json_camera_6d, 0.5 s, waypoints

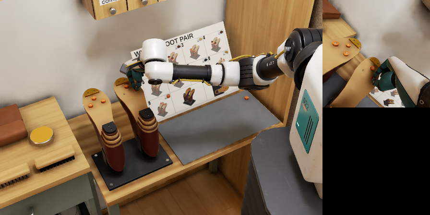R -90 -76 1441, 3 73 69, -61 -53 59, 0, tips 14 38 124, 16 57 125, 7 44 74, -10 40 66, -21 39 59. Base. Camera 1912, -4 -73 -68
{"arm": {"position": [-0.090, -0.076, 1.441], "rotation": [-0.790, 0.440, -0.427, -0.613, -0.529, 0.587], "gripper": 0.000, "thumb": [0.014, 0.038, 0.124], "index": [0.016, 0.057, 0.125], "middle": [0.007, 0.044, 0.074], "ring": [-0.010, 0.040, 0.066], "little": [-0.021, 0.039, 0.059]}, "base": [0.000, 0.000, 0.000]}

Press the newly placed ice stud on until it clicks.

{"arm": {"position": [-0.091, -0.091, 1.428], "rotation": [-0.792, 0.442, -0.422, -0.609, -0.520, 0.599], "gripper": 0.000, "thumb": [0.015, 0.038, 0.125], "index": [0.017, 0.056, 0.125], "middle": [0.007, 0.044, 0.075], "ring": [-0.010, 0.040, 0.065], "little": [-0.021, 0.039, 0.058]}, "base": [0.000, 0.000, 0.001]}
